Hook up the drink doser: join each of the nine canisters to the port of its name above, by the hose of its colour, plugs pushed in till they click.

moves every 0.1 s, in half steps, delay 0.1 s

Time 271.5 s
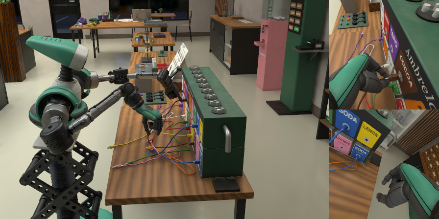C521 R487654583500600500599500488013t515527625i515567625m506543574r490540566l479539559e402634533 L523669733555583493518480404000t513460624i517443627m506456564r490459557l478459552e433639758

L527494486t505474488i504529486m500499499r500499499l500499499
L529496487r500498499
L529500490
L525502492
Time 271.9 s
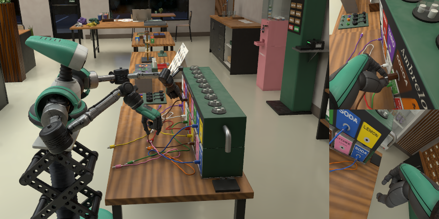C521 R486654583500600500599500488013t515527625i515567625m506543574r490540566l479539559e402634533 L525669732555583493519480404000t512457623i515441627m506455563r490457556l478458551e435638756

L522502495
L523502498
L523498498
L524496496
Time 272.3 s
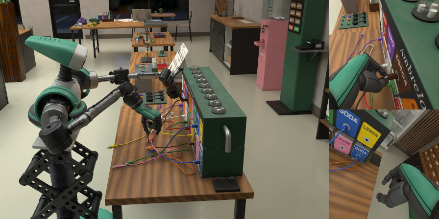C521 R486653583500600500599500488013t515527625i515567625m506543574r490540566l479539559e402634533 L525669732555583493519480404000t512457623i515441627m506455563r490457556l478458551e435638756

L524494494
L523494491
L523496491
L524498494
hold
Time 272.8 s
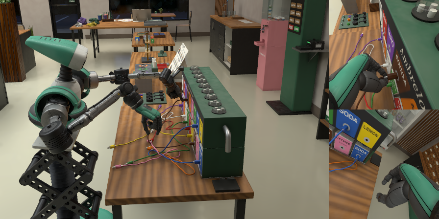C521 R486653583500600500599500488013t515527625i515567625m506543574r490540566l479539559e402634533 L525669732555584493519480404000t512457623i515441627m506455563r490457556l478458551e435638755

L524498494
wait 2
R502494525506498499500 L510498498500502497500t506481492i506529488m500500501r499500501l500500501
R497488554511494499500t500503500i500498500 L497500500500500500500t505495497i503515494m500501505r500502504l500500503
R490492588514492499500t500506500i500495500 L496498502t503510501i500499498m500501509r500502507l501502506
R482504607516492500500 L496494499t502515501i499492499m500501506r500502508l501502507
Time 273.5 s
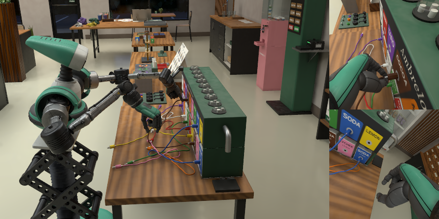C521 R486652590501600504600500490012t515528625i515566625m506543574r490540566l479539559e405635534 L525669732554584494520480404000t513459623i516442626m506456566r490458558l478458552e435639757

R476514620517490498500t500505500i500495500 L496484499t502516501i499491499
R474524622517490498500t500505500i501495500 L493476502t502512501i500492499m500500502r500501503l501501503e500484503
R476534623517492498500t500505500i501495500 L491470505t501504500i500497499r500500502l500500501
R479542623517492498500t500505500i501495500e559528539 L484466507t500499500i500499500m500500502l500500501
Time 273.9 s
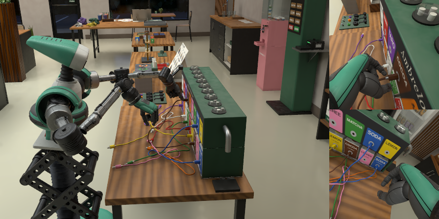C521 R481656617501599517600499497000t515536625i516559626m506543574r490540566l479539559e417640540 L524665732555584493519480404016t516475624i515432625m506456572r490460565l479461559e434636758

R479548623517492498500t500505500i500495500 L468466507502512504500i500501501m500500502r500500501l500500501
R479552620517492498500t500505500i500495500 L451470509502524510500m500500502
R477558616516492500500t499505500i500495500 L437474513503542515500
R479560613514492499500t500505498i501495498 L432476519506554518500
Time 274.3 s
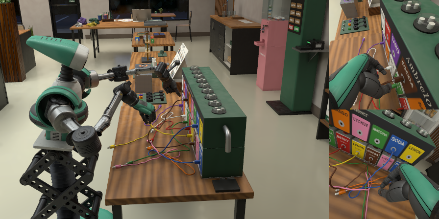C521 R477665639501596527600499501000t515540625i516554626m506543574r490540566l479539559e429648550 L516660734550586489509482402013t515473624i515433626m506456574r490460566l479461560e428634765

R481566611514492499500t501514495i502487495m500500498r500501498l500500498e542548559 L431480523509562520500
R482570610516492500500t502516494i503485494m500500497r500500497 L434484523513564521500
R484576604516492500500t501506499i501495499m500500497r500500497l501500497 L438486524515566520500
R487580601516492500500t501504499i501496499m500500497r500500497 L441488521516566518500e433486540
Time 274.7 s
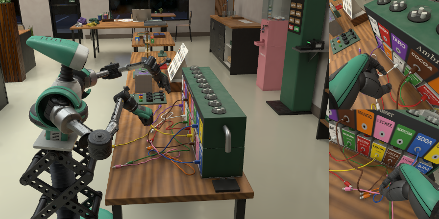C521 R474679662499593536600498507000t515543624i517553626m506543572r490540564l479539558e437659563 L502656738530593478470487406013t515473624i515433626m506456574r490460566l479461560e414633776

R490586593514494499500t500504498m500500497r500500497l500500498 L442492522518566515500
R492586585513494500500m500500497r500501498l500501498 L442494522520566514500
R498580566511494499500t500504498e494542539 L445494522521566512500
R501568545508496499500e492530525 L448494519524564509500
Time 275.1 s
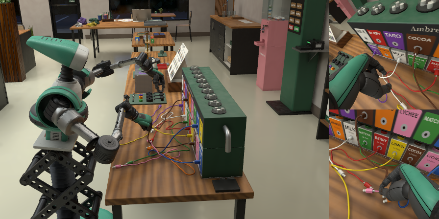C521 R471698683497589545599498512000t515542624i517553626m506544568r490541561l479540555e438670574 L488655743508598482427493432013t515473624i515433626m506456574r490460566l479461560e400631783

R503542521 L452494517523564506500
Rt502514495i502487495 L457498514522562505500
R501502498t503523491i504478490m500501499r499501499l500500499 L467498512519552503500
R501500498t503526488i504475487m500501498r499501498l500501498 L477498509516542500500
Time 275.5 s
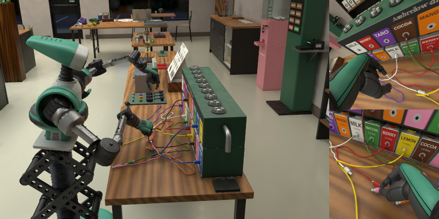C521 R472703685497588547599497513000t515543624i517552626m506544568r490541560l479540555e437672575 L479654747500600496406499466013t515473624i515433626m506456574r490460566l479461560e388631786

Rt503526488m500500497r500501497 L488500505510524500500
Rm500500497l500501498 L496500502
Rt505525489r500501498l500500498
Rm500501498r500501498l500500498
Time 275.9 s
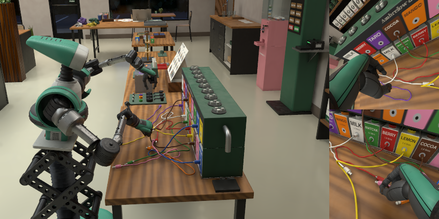C521 R472703685497588547599497513000t513544624i517551625m506544564r490542558l478542552e437672575 L478654748500600500403500477013t515473624i515433626m506456574r490460566l479461560e386631787

hold
R504490498500502500500t505520490i504479489
R515472497500508500500t503506496i501493496m500499504r500498502l501499503
R525472498501514498500t502488499i499509500m500499508r500498506l501498507
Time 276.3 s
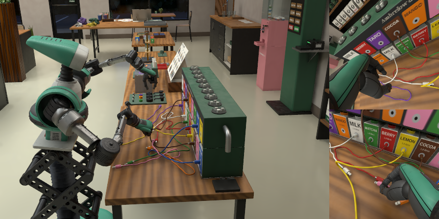C521 R473701685498588547599497510000t513544624i517552625m506545564r490542556l478541551e438671576 L478654748500600500403500476013t515473624i515433626m506456574r490460566l479461560e386631787

R533502498501516498500t501481500i499517501m500499506r500497507l500498505
R528524497500514500500t501483501i499515501r500499507l500499503
R515520497i499510501m500500502l500500502
R504506498t500497501m500500502
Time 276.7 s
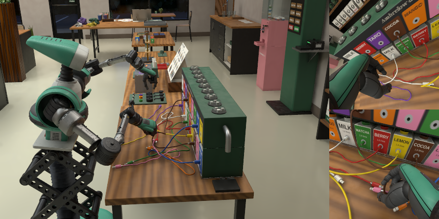C521 R479702685502588547600497502015t515526624i516567626m506544571r490540565l478539557e438673578 L478654748500600500403500476013t515473624i515433626m506456574r490460566l479461560e386631787

Ri499501500m500500502
Rt500501500m500500502r500500501l500500502
R502502501i499500499m500500502
R514522509500498500500i499499499m500500502
R526546519500494500500t500501500e503506515
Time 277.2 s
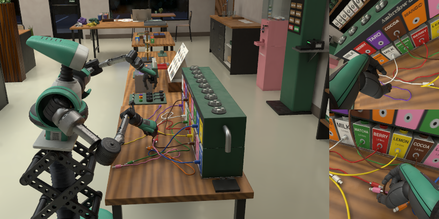C521 R479704685502588547600497502014t515526624i515567625m506544573r490540566l478539559e438673578 L478654748500600500403500476013t515473624i515433626m506456574r490460566l479461560e386631787

R524556518500494500500i499499500
R514552509
R503540503500498500500
R500528500
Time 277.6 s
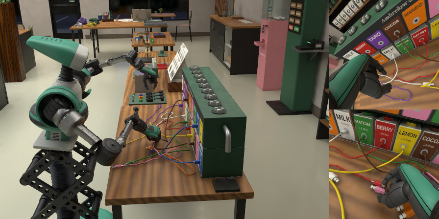C521 R483713688501588548600496505013t515527624i515565625m507543574r490540566l478539560e437675580 L478654748500600500403500476013t515473624i515433626m506456574r490460566l479461560e386631787

R497524500t500501500i499499500
R497524500t500504500i500498501
hold
Rt500504500i500498501
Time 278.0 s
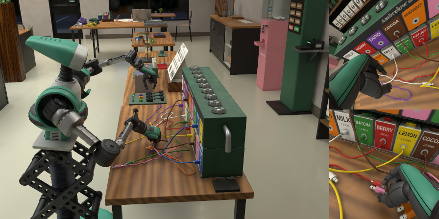C521 R484713687503588548600494505009t515530624i516564625m506544574r490540566l478539560e437675580 L478654747500600500403500476013t515473624i515433626m506456574r490460566l479461560e386631787

Rt500504500i500497500
Ri500497500
Rt500504500
Rt500504500i500497500
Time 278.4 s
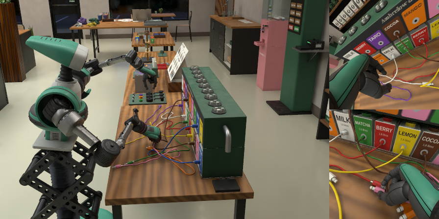C521 R484713687503588548600494505005t515534624i516563625m506544574r490540566l478539560e437676580 L478654747500600500403500476013t515473624i515433626m506456574r490460566l479461560e386631787

Ri500496500
Rt500498500
Ri499499501
Ri499501501
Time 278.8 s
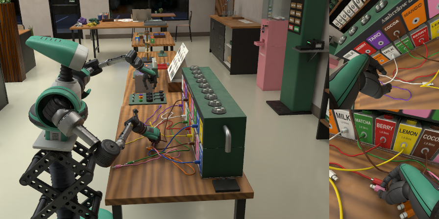C521 R483715688501588548600496505003t516533624i516558625m506544574r490540566l478539560e436676580 L478654748500600500403500476013t515473624i515433626m506456574r490460566l479461560e386631787

Rt500509498i500496499r500500499l501500499
Rm500500498r500501498l501500498
hold
Rm500500497r500501498l500500498
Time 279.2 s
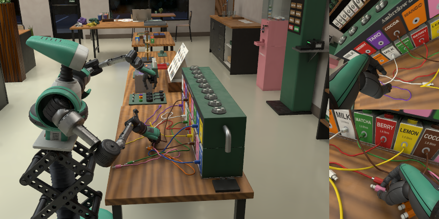C521 R483715688501588547600496505002t516534624i516558625m507544571r490541564l479539557e436676580 L478654748500600500403500476013t515473624i515433626m506456574r490460566l479461560e386631787

Rt500509498
Rr500500498
hold
Ri501495498
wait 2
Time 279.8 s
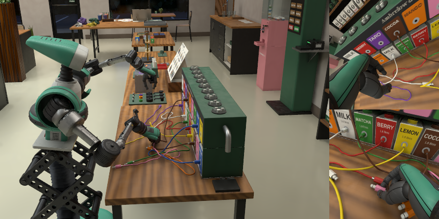C521 R483715688501588547600496505002t516534625i516558625m507544571r491541562l479539557e436676580 L478654748500600500403500476013t515473624i515433626m506456574r490460566l479461560e386631787

hold
R501502506500500500500
R501494511
R500492518m500500499
R499494523
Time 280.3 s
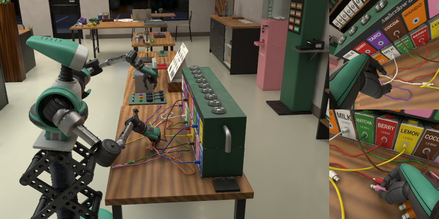C521 R483714689501588547600496505000t516538624i516557624m507544571r491541562l479539557e437676582 L478654748500600500403500476013t515473624i515433626m506456574r490460566l479461560e386631787

R498498524
R498500524l500501499
R499504520
R500508516m500500499r499500499e504498514
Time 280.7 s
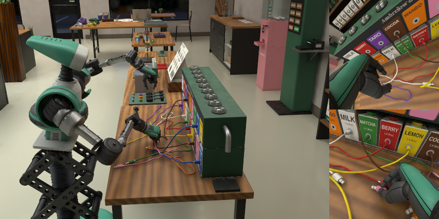C521 R483714694501588547600496505000t515540624i516557624m507544570r491541562l479540556e438677586 L478654748500600500403500476013t515473624i515433626m506456574r490460566l479461560e386631787

R501508508
hold
hold
R499504502
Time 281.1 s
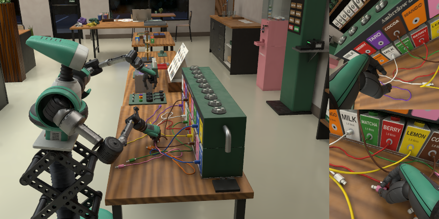C521 R483714695501588547600496505000t516540623i516557624m507544569r490541562l478540556e439676587 L478654748500600500403500476013t515473624i515433626m506456574r490460566l479461560e386631787

hold
Rt500503499
R500502500t500497500i500501500m500500502r500500501l500499501
R501500498500500500500t500490501i499507501r500500502l500500502
Rt500488501i499509501r500501503
R501502498500502500500t499488501i498510501m500500503r500500502l500500502
R500508497500508500500t500494500i499507501m499500503r500500502
